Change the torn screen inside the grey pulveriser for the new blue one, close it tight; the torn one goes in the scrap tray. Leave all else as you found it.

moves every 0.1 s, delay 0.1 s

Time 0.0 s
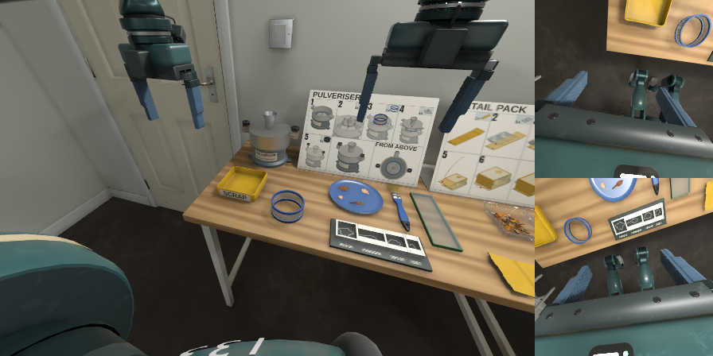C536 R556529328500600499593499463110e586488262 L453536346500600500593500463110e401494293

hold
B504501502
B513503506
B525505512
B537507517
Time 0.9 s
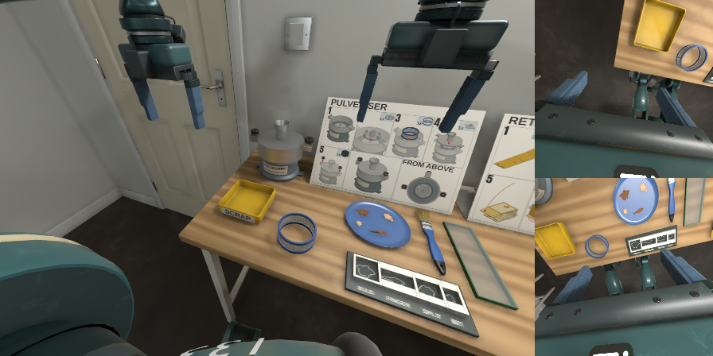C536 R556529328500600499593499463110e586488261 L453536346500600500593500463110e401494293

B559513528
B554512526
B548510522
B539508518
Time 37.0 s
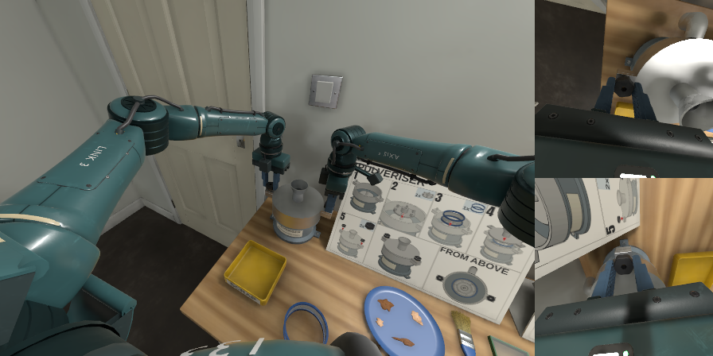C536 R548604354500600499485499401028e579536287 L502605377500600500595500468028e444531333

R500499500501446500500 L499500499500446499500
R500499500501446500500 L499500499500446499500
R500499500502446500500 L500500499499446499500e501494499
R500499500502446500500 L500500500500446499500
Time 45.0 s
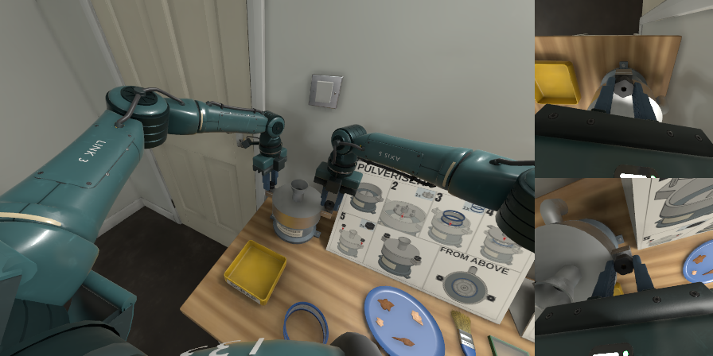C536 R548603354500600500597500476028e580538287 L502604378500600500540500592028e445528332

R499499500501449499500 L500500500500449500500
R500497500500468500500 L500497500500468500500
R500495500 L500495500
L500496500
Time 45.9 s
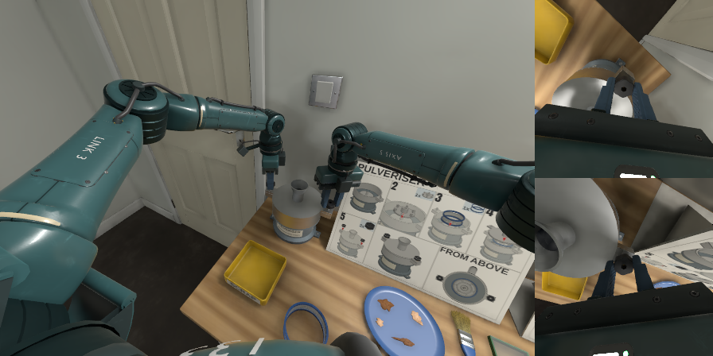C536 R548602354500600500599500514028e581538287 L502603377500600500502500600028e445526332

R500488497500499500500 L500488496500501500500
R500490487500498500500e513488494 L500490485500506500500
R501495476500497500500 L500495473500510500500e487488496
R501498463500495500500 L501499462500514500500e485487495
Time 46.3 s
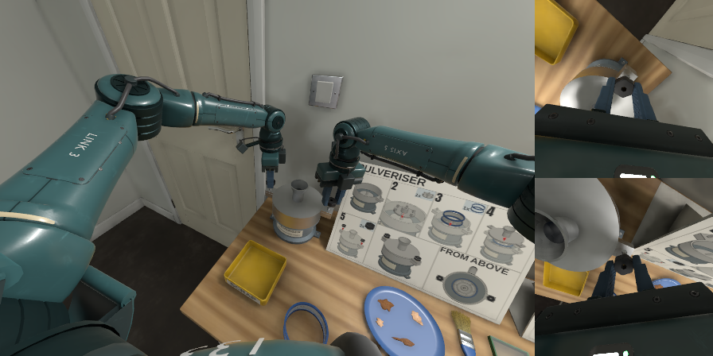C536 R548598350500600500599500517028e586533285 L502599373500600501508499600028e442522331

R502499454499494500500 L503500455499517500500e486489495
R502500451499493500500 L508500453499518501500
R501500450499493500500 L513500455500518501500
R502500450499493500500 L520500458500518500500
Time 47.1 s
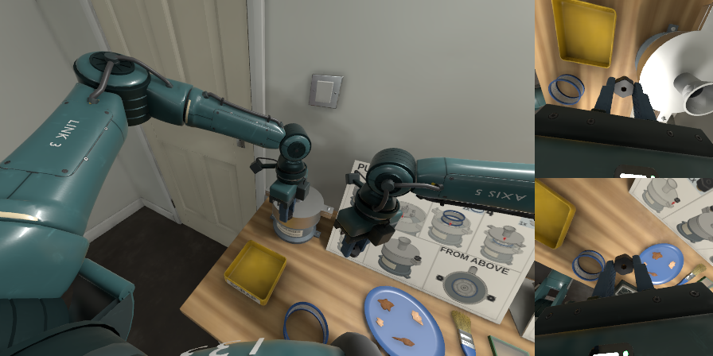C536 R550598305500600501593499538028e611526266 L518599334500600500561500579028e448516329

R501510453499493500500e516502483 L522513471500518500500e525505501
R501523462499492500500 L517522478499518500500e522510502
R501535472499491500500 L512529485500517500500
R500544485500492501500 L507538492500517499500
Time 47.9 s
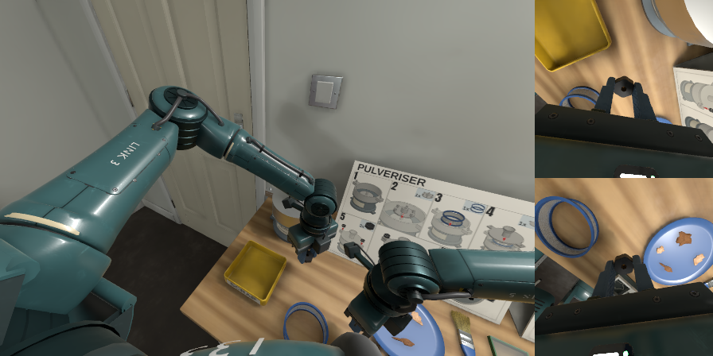C536 R550626287500600499582500557028e615544264 L527626322500600500592500539028e464533332

R500527500501496500500 L500531500500511500500
R500519500 L500522501500506500500
R500513501 L500515500
R500508501 L500508500
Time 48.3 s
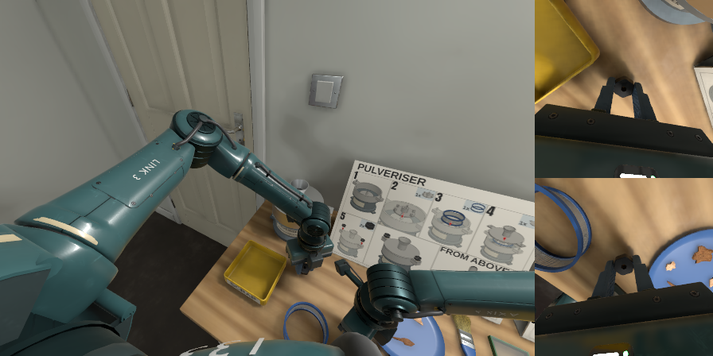C536 R550638287500600500579500561028e613549266 L527639322500600500597500525028e467540332

R500504500 L500504500
R500502500 L500504501
hold
hold
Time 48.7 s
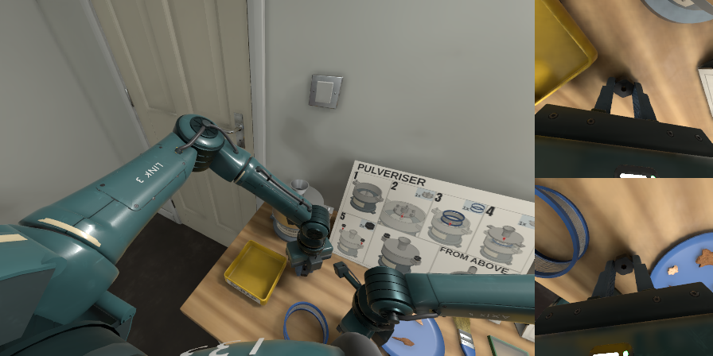C536 R550639287500600500579499561028e613550266 L527640323500600500597500525028e467540332

R500502500499500501520 L500504501500500499520
hold
R500502500500500500500
hold
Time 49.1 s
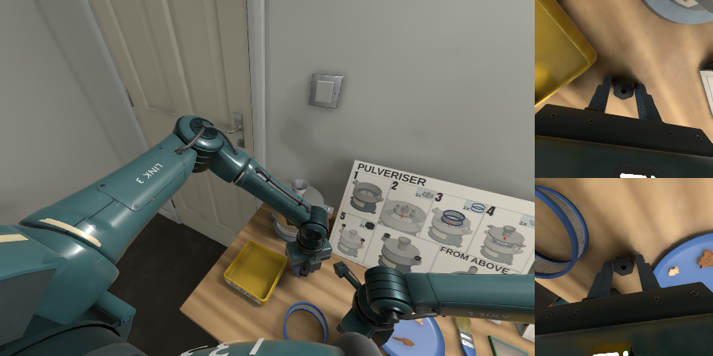C536 R550639287500600500579500561047e613550265 L527641322500600500597500525048e467541332

hold
hold
R500496500500501500500 L500493500500502500500
R500489500501503501500e503491498 L499480500500507500500
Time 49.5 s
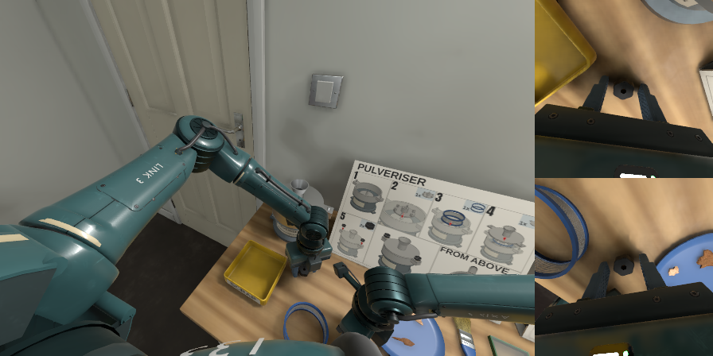C536 R550638287500600500580500560048e613550266 L527638322501600500597500522048e466540332

R500481500502506501500 L497467503500512500500
R500475500502508501500 L492459507500515501500
R499471502502509502500 L486455512500517501537e476471500
R498468504502510502500 L481456517500518500500e470472499
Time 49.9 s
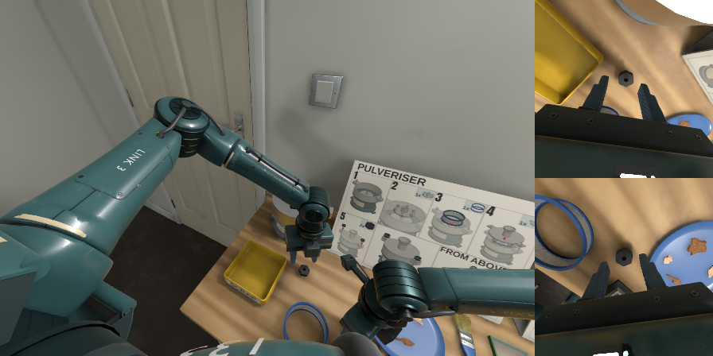C536 R550626287498600504587500549048e616543263 L522620327500600500600500499053e458529332

R497467509503510501500 L480459522500519500500e468478498
R496468514503510501500 L481462526500519500500e471484497
R495471518503511502540 L487468531500518501500e479489497
R494473522503511501540 L496477539500518501500
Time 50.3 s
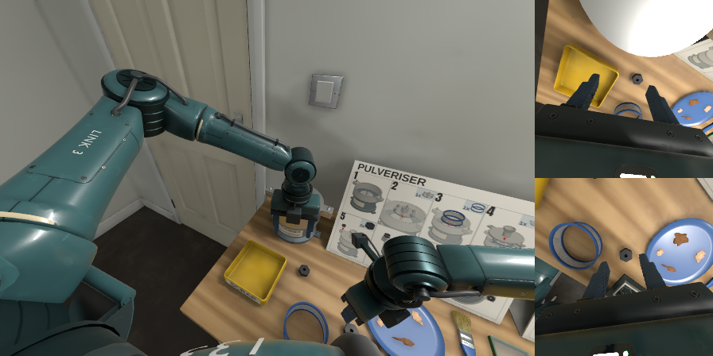C536 R548613294496599509594500534055e617536262 L515604340500600500596500471085e446521331

R493475524503510501540 L505486542500516500500
R492476525503510501540 L510493541500512500500
R493477523503510501540 L513496537500509500500
R493479521503509501532 L514498533500505500500e523506501
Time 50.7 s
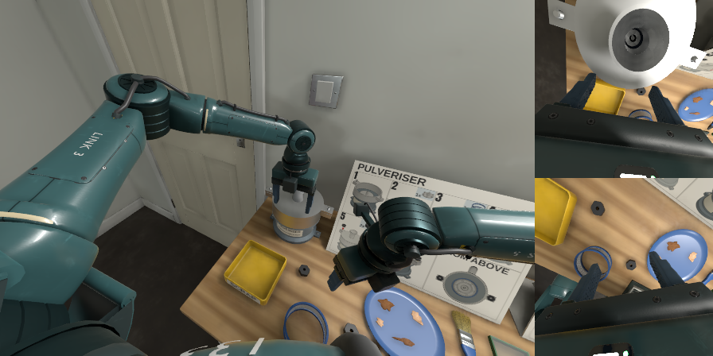C536 R545603303497599514598500521087e613531266 L519601355501600499590499456085e450525332

R495483517503507500500 L514500528
R496487513502505500500 L513500524
R497492508 L509500516
R499497503500501500500 L503500507
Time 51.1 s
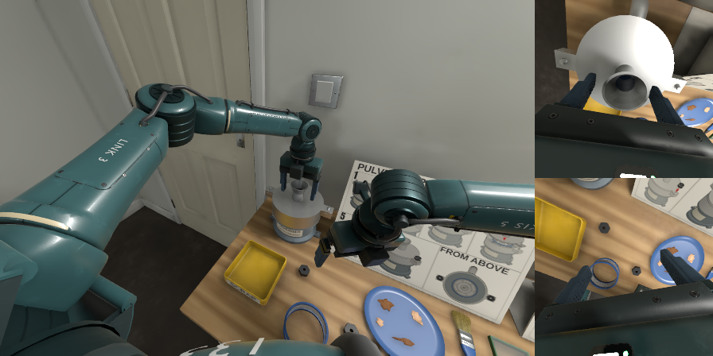C536 R543597309498599517599500513110e610528268 L524601366500600499589499454085e459528332

hold
L500500500
hold
hold
hold
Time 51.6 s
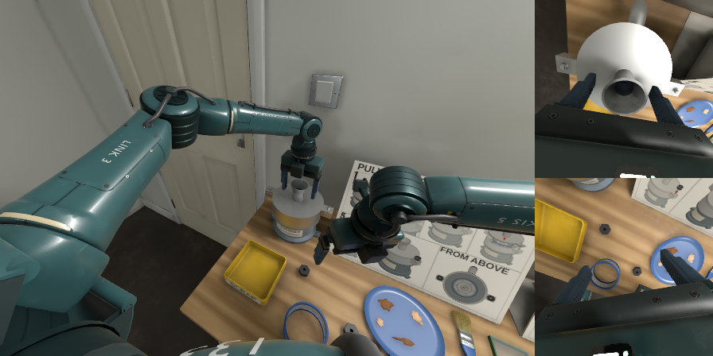C536 R543597309498599517599500513110e610528268 L524601366500600500589499454085e459528332

R500501499
hold
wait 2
L500500500500501500477
L500500500500501500460
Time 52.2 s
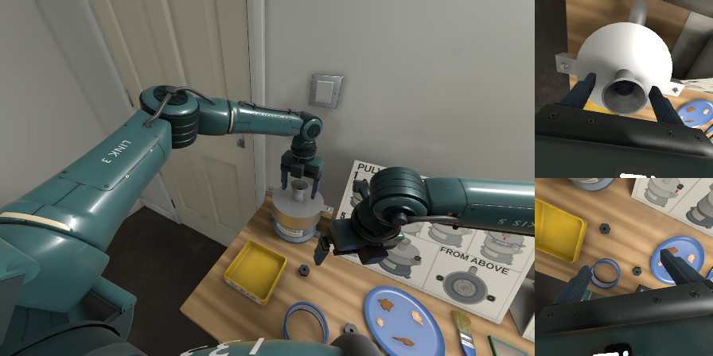C536 R543597309498599517599500513110e610529268 L524601366500600500589499454082e459528332

L500500500500500500460
L500500500500500500460
L500500500500500500460
L500500500500500501460
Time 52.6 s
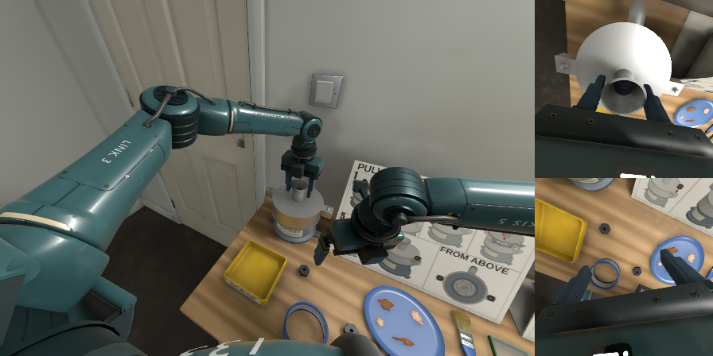C536 R543597309498599517599500513110e610529268 L524601366501600500589499454058e459528332

L500500500500500501490
L500499500500500500490
L500494500500500500490
L500487500
L500480500
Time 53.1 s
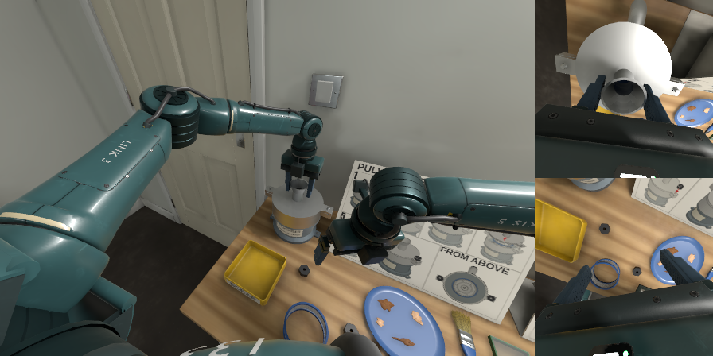C537 R543597309498599517599500513110e610528268 L524599366500600499589500454057e459527332

R500499502501500500500 L495478500
R496499514502500500500 L479483502
R491499527503500500500 L462490503e464490500
R486498540504500501500 L451496504e456492498
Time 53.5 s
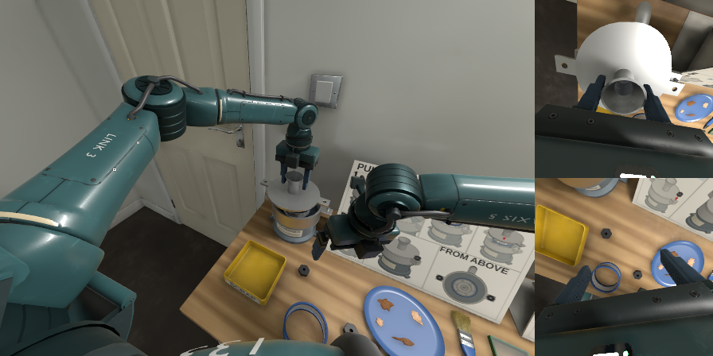C536 R540597318498598520599500513110e607529270 L512593367500600499589499454057e450524331

R483497548505500501500 L448498504e455495496
R483497551505500501500 L449498504e456498494
R483496552506500501500 L449497504e457499491
R483497552506500500500 L449498504e459501489
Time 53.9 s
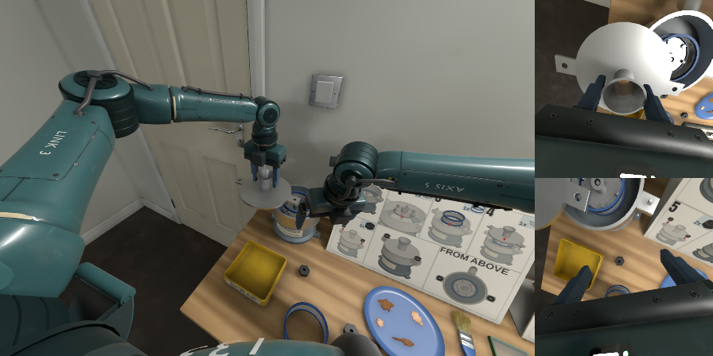C536 R534596337496597526599500513110e596531280 L492593368500600499589499454057e430522328

R483498552506500500500 L451498504e461502487
R484503550506500501500 L460498503e470503489
R487510544505500501500 L471498502e479502491
R492516530 L485498501
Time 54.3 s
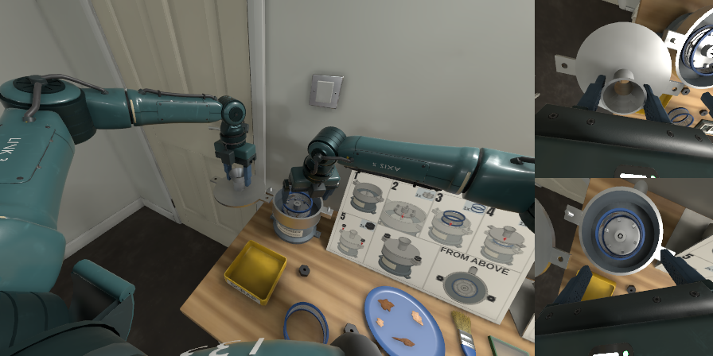C536 R527598359496595532599500513110e581536287 L474593369501600499589499454057e416524323

R497518516502500500500
R500512506
hold
hold
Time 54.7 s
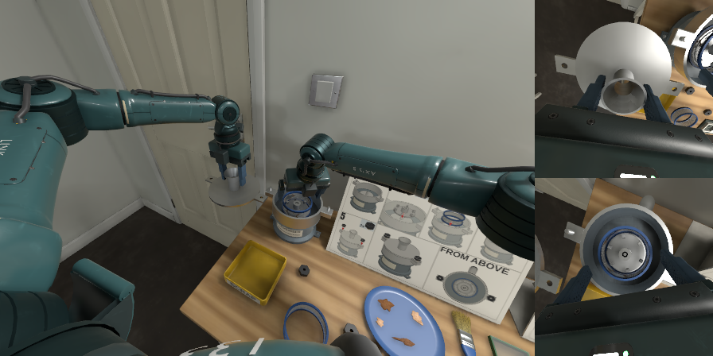C536 R526603363496594534599500513110e577539288 L473593369500600499589499454057e415524323

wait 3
L500497499
R500499500
L500497499501500500500
hold
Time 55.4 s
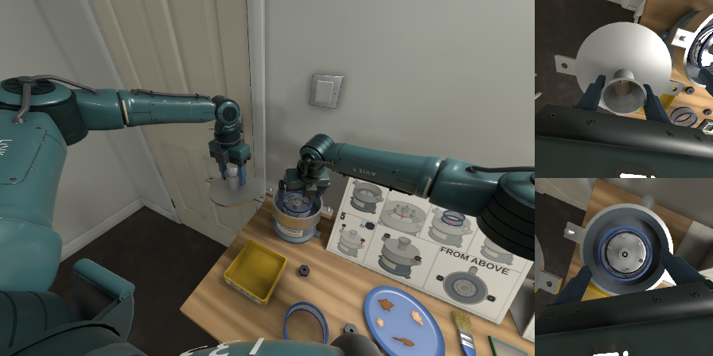C536 R526603363496594534599500513110e577539288 L473593369500600500589500454057e415524323

hold
L500498500
R500503501
R501510503
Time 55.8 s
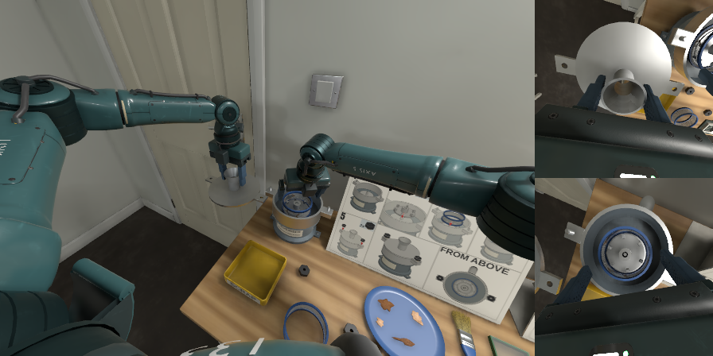C536 R526603363496594534599500513110e577540288 L473593369500600500589500454057e415524323

R501515505
R500515506
R499513505
R500513504
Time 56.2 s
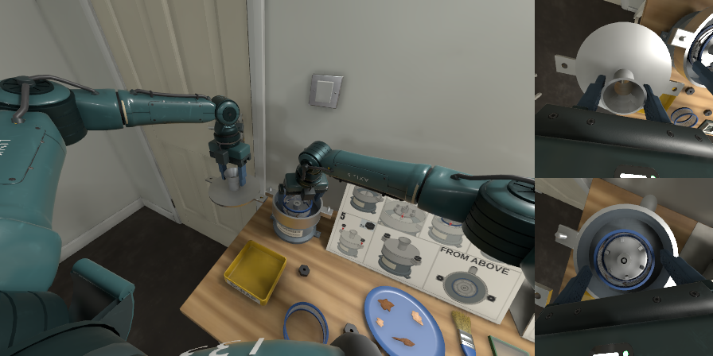C536 R526610366496594534599500513110e574544289 L473593369500600500589500454057e415524323

R500509503
R499504501
hold
hold
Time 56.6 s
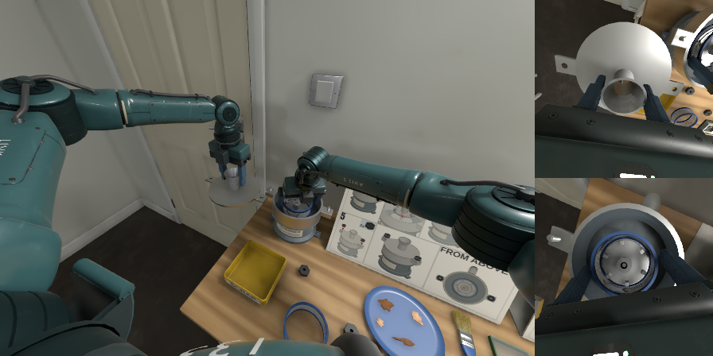C536 R526612366496594534599500513110e573545289 L473593369500600500589500454057e415524323

R501500500500500500460
R501499500500500500460
R500499499500500500460
R500499499500500500460
R500500500500500500490
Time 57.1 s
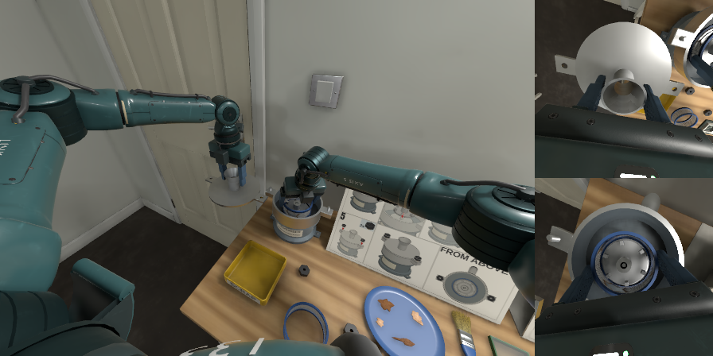C536 R526612366496594534599500513097e573545289 L473593369500600500589500454057e415524323

R500500500500500500490
R500498500500500500490
R500490500
R500480500
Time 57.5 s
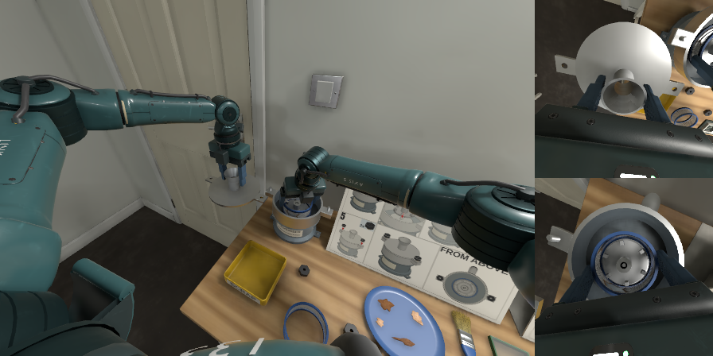C537 R526612366496594534599500513097e573544289 L473593369500600500589500454057e415524323

R500474499
R499471498
R493472490
R485474479
